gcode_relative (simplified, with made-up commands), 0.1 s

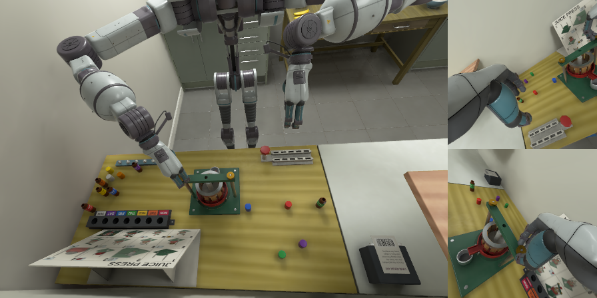R 710 -204 233, -1 0 -100, 82 57 -1, 17, tips 23 39 152, 33 80 153, 8 74 154. L 548 206 351, 1 0 -100, -100 1 -1, 59, tips 21 -18 153, 34 -98 155, 9 -98 155. Base. Camera 1045 54 899, -55 -12 -82, -2 99 -13

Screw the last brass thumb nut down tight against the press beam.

T1 G91 G1 X-0.6 Y0.0 Z0.0 A0.0 B0.1 C-6.7 S2.6
T2 G91 G1 X0.0 Y0.0 Z0.0 A0.0 B0.0 C0.0 S59.3
